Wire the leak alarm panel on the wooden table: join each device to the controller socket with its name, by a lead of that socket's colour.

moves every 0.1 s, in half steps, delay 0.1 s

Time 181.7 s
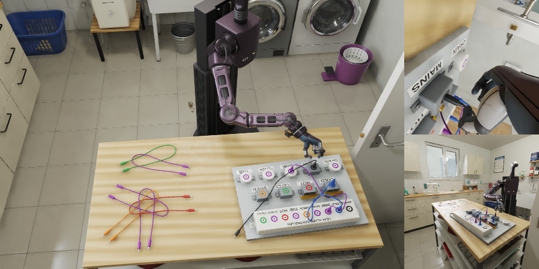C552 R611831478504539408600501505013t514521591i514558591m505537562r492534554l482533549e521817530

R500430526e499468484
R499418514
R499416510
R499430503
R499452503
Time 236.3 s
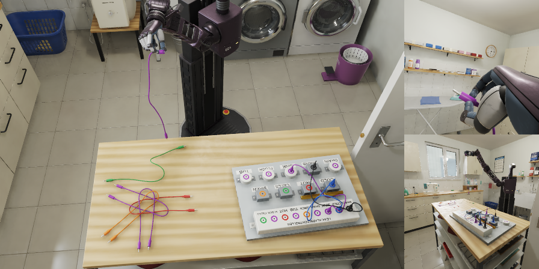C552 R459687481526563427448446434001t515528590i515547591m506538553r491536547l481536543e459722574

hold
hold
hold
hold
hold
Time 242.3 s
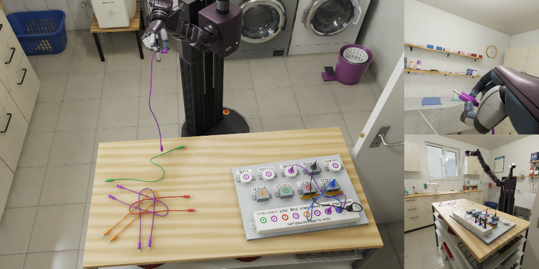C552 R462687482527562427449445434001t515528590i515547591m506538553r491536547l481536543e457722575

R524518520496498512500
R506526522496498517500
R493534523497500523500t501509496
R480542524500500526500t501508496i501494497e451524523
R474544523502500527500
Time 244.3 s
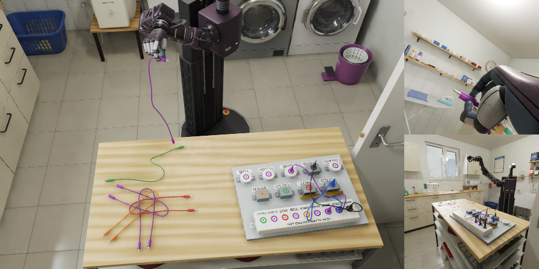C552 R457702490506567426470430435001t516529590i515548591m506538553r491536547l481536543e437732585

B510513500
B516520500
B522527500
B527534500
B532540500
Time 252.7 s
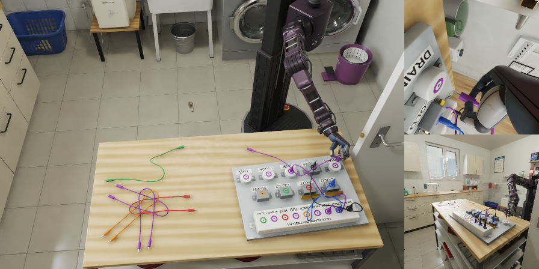C552 R635831473476544413596498473001t515529590i515548592m506538553r491536547l481536543e591762550

hold
R500498504
R498498508 B502500500
R495498510 B504499500
R495498510 B506499500
R493500511 B507499500
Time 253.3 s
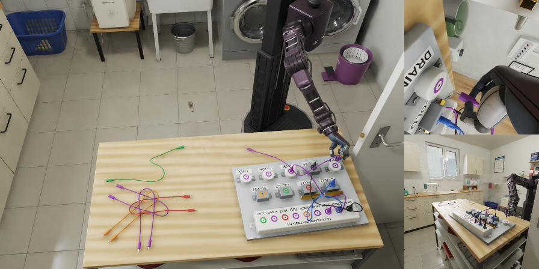C552 R635831474476544413596498473001t515529590i515548592m506538553r491536547l481536543e590761550

R492500517 B508499500
R489498521 B509498500
R488498522 B510498500
R486498523 B512498500
R485498526e483492506 B513498500
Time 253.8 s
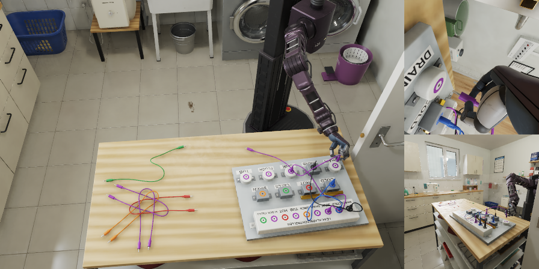C552 R635831473476544413596498473001t515529590i515548592m506538553r491536547l481536543e589760547

R485500526 B514498500
R483498527 B515498500
R481498530 B515498500
R481498530 B516497500
R481498530 B516497500
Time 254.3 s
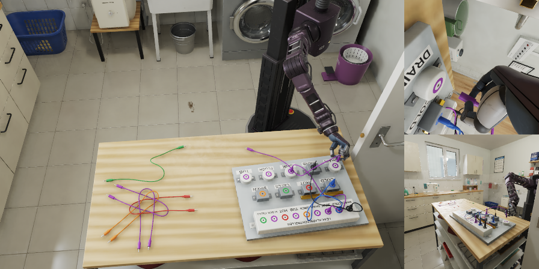C552 R635831473476544413596498473001t515529590i515548592m506538553r491536547l481536543e588759543

R479500531 B517497500
R480500533 B516498500
R480498533e474496511 B517498500
R480498533e478496511 B517497500
R481498530 B516497500
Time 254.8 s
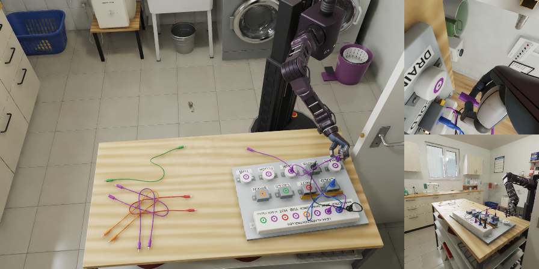C552 R635831473476544413596498473001t515529590i515548592m506538553r491536547l481536543e586758538

R480500529 B515497500
R481498530 B515498500
R483498529 B515498500
R486498527i502492495 B514498500
R487500524 B513498500
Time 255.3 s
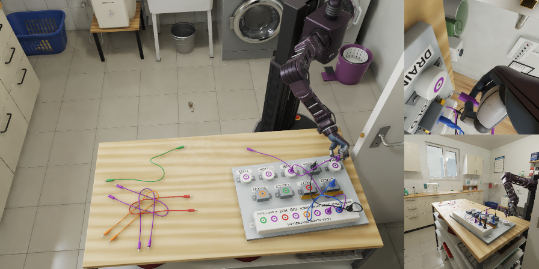C552 R635831473476544413596498473001t515529590i515548592m506538553r491536547l481536543e584758534

R486500523 B512498500
R486500520e494494506 B510498500
R488498519e496492505 B509498500
R492498517 B508499500
R495498515 B507499500
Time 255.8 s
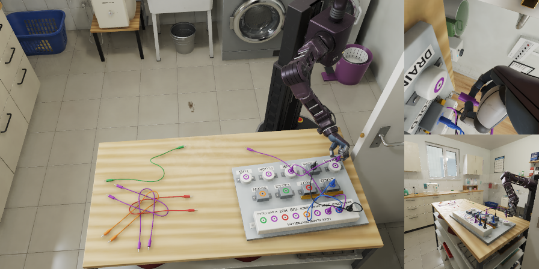C552 R635831473476544413596498473001t515529590i517548592m506538553r491536547l481536543e585756531

R496500512 B505499500
R496498509 B504499500
R497498507
hold
hold
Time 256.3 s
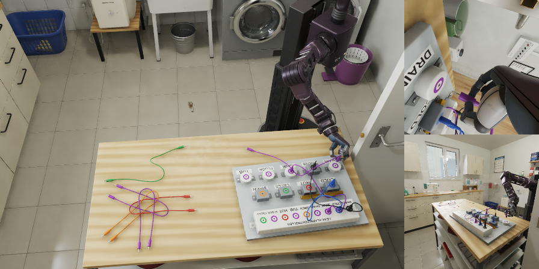C552 R635831473476544413596498473001t515529590i517548592m506538553r491536547l481536543e585756529

R502506503494500499500
R502514503488500500500
R504522502486500499500
R502522503486500499500
R500518504490500499500
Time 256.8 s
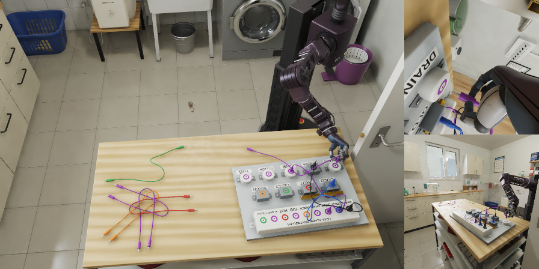C552 R635833474476539411596497473001t515529590i517548592m506538553r491536547l481536543e583762528

R499510503
R501504502
hold
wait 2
R501502502
R502504499
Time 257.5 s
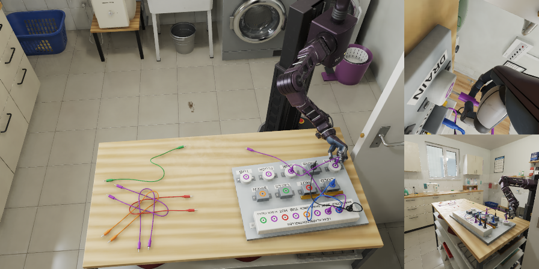C552 R635836474476535409596495473001t515529590i517548592m506538553r491536547l481536543e582767528

R502506499
R501506502
R502508503
R502508503
Rt502507497
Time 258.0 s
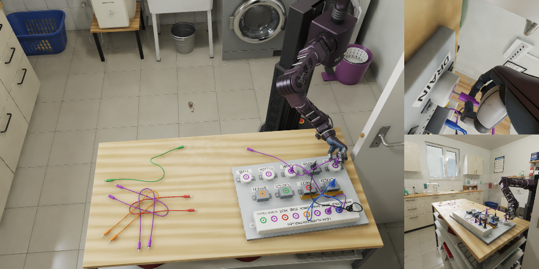C552 R635837474476535409596495473001t515529590i517548592m506538553r491536547l481536543e581769528

hold
Rt503509496i501491494
Rt502511495i501490493
Rt502512494i501488492
R501502502t502515492i501486490
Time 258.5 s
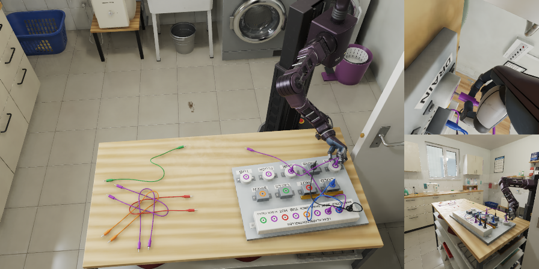C552 R635838474476535409596495473001t516529590i517548592m506538553r491536547l481536543e581770528

R501504502t503516491i502484489
R501506502
R501508502i503485490
R501508502
R503508501
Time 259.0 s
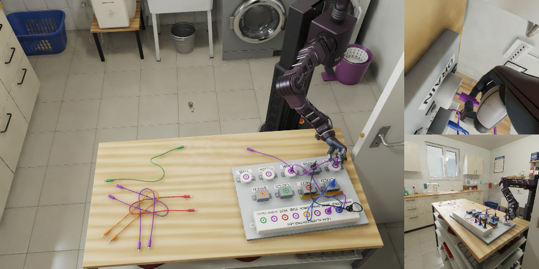C552 R635839474476535409596495473001t516529590i515547591m506538553r491536547l481536543e581771528

R501508502
R501508502500500500500
hold
hold
hold
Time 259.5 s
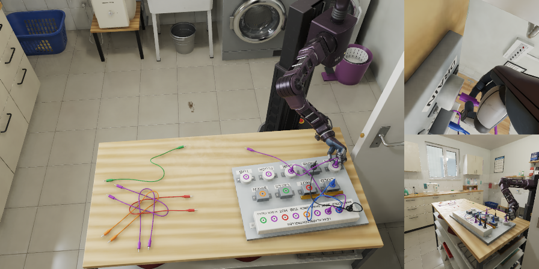C552 R635839474477534409596495473001t515529590i515547591m506538553r491536547l481536543e581772528

R500502500t502509496i502492496
R500500500t501500500i500499500e500494500
Rt500498500i500502500e502494499
R502500499t500496500i499504500
R502492499t500496500i499504499
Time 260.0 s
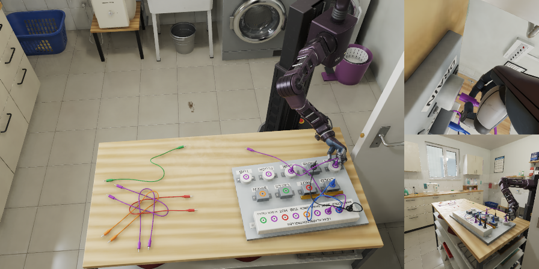C552 R635839474477535409596495473004t515527590i516549592m506538553r491536547l481536543e582771528

R503482501t500497500
R506476501t500499500i499503500m500499502r500500501l500500501
R506478501m500499506r501497503l501498503
R504486500m500498506r500499504l500499503
Rm500499506r500498504l501498504
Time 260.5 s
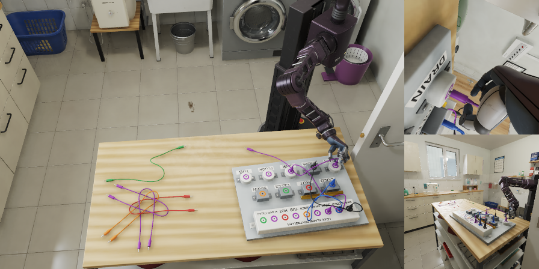C552 R636835473476535409596495473008t515524590i515554591m506537556r492534549l482534545e581768528

R501498502m500500504r500500505l500500503
hold
Rm500501502l500500501
R501500502t500505500i501495500r500500502l501499502
hold
R500500500499500498500i501495500
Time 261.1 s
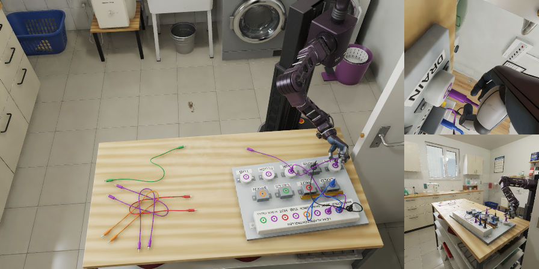C552 R636835473476535409596495473007t515525590i515553592m506537562r492534555l482534549e581768528

Rt499497500i500495500
Ri500495500
Rt500497500i501495500
Ri500499500
Rt501506498i501496497m500500499r500500499l500500499
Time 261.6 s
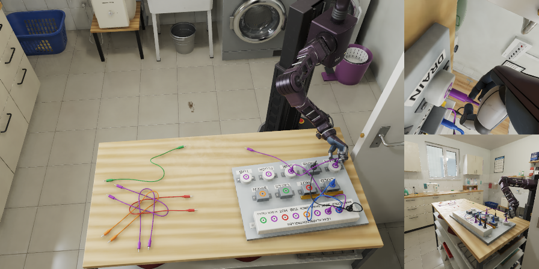C552 R636835473477535409596494473003t514525590i516545592m506537562r492534556l482533550e581768528

Rt501512495i502491493m500500497r500500497l500500498
Rt502518491i503485489
Rt502517491i503485490m500500497l501500498
Rm500500497r500500498l501500498
Ri503485490r500500498
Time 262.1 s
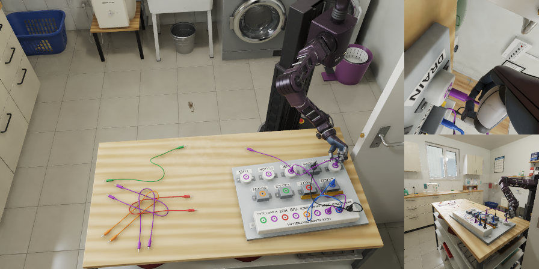C552 R636835473477535409596494473000t515530589i516543590m506537559r492534553l482533548e581768528

Rt502517491m500500497r500500498l500500498
R501504502i503484489r500500498l500500498
R501508502
R500512500i504483488m500500498r500500498l500501498
R500514500
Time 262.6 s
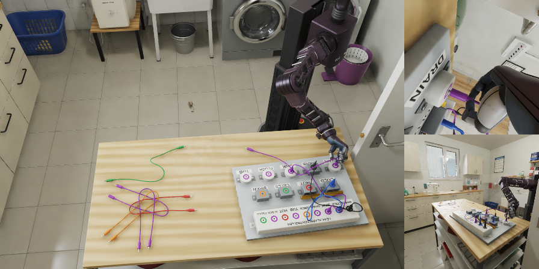C552 R636835473477534409596494473000t514531589i516543591m506537555r492533550l482533545e581769528

R500518500
R498518501i504483486m500501498r500501499l500501499
R498516501
hold
hold
